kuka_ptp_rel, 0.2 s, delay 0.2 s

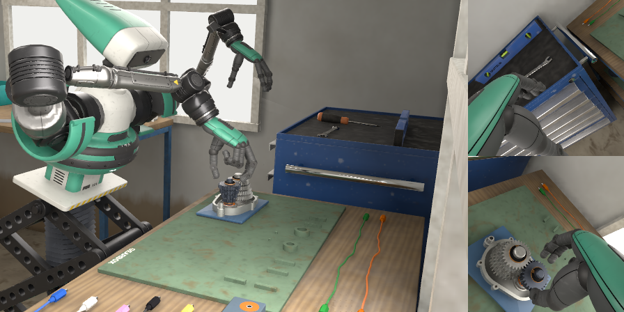R joints 148 49 -115 123 84 -62 62, 512 -92 104, -1 0 -100, 97 26 -1, 49, tips 15 15 125, 24 79 125, 6 78 125, -10 40 66, -21 39 60. L joints 56 93 16 125 103 -102 37, 379 330 266, 0 0 -100, -100 0 0, 96, tips 15 12 123, 21 -106 124, 4 -106 125, -13 -107 122, -28 -104 102. Torso joints 119. Base. Camera 962 -1169 422, -37 90 -23, 92 39 5

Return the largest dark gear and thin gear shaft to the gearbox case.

R: GRIP(24.7)
R: SET_thumb({thumb_x -1.0, thumb_y -0.1, thumb_z 0.1})
R: SET_index({index_x 0.0, index_y -1.4, index_z 0.1})
R: SET_middle({middle_x 0.0, middle_y -1.4, middle_z 0.1})
